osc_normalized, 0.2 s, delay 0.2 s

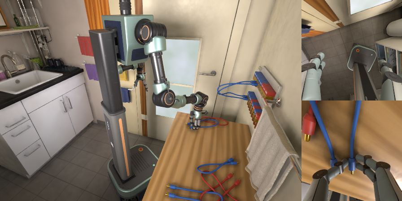R 330 -353 798, -11 3 -99, -38 -92 1, 16, tips 0 -17 145, 12 17 146, -12 16 147. L 272 255 893, 0 0 -100, 25 -97 0, 126, tips 0 75 145, 12 -74 147, -12 -74 147. Base. Camera -400 -880 1523, 49 71 -51, 82 -58 -2

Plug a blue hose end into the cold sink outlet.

[0.000, 0.000, 0.000, 0.000, 0.000, 0.000, 0.78, 0.000, 0.014, -0.006, 0.000, 0.009, -0.001, 0.000, -0.011, -0.003, 0.000, 0.000, 0.000, 0.000, 0.000, 0.000, -1.00, 0.000, 0.000, 0.000, 0.000, 0.000, 0.000, 0.000, 0.000, 0.000, 0.000, 0.000, 0.000]
